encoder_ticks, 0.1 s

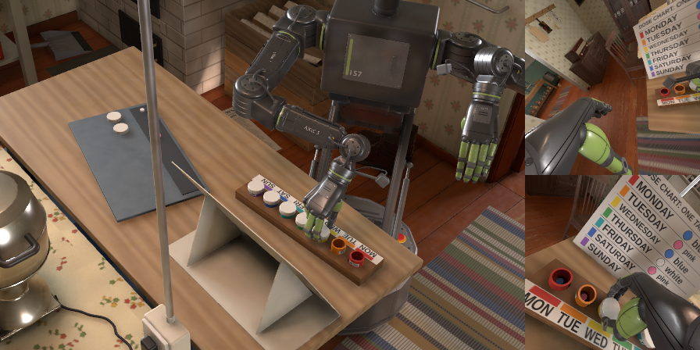R joints 83 14 -94 90 48 -96 106, 528 -36 54, 0 0 -100, 88 -48 0, 35, tips 15 23 124, 24 72 125, 6 74 124, -10 43 56, -22 42 51. L joints 93 61 -59 120 76 -98 54, 437 246 285, 0 0 -100, -100 0 0, 96, tips 15 12 123, 21 -106 124, 4 -106 125, -13 -107 122, -28 -104 102. Torso joints 338. Base. Camera 1689 77 1262, -72 -17 -67, -26 96 4
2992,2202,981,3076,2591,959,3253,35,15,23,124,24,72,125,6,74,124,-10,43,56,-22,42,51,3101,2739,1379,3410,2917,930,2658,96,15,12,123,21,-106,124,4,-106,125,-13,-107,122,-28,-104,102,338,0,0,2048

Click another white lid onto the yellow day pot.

2992,2203,981,3077,2592,958,3252,39,15,20,124,24,75,125,6,77,124,-10,43,56,-21,42,51,3102,2740,1380,3411,2918,929,2658,96,15,12,123,21,-106,124,4,-106,125,-13,-107,122,-28,-104,102,338,0,0,2048
